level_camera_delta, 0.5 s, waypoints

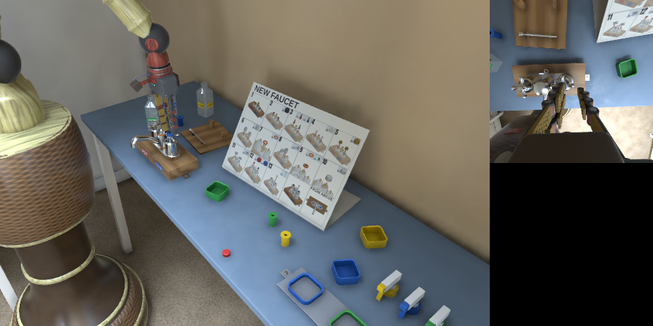R -232 642 1083, 5 100 3, 62 -1 -79, 26. Base. Camera 809, 0 59 81, 100 0 0

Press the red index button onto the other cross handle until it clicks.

R586529329498500502516 B500500500
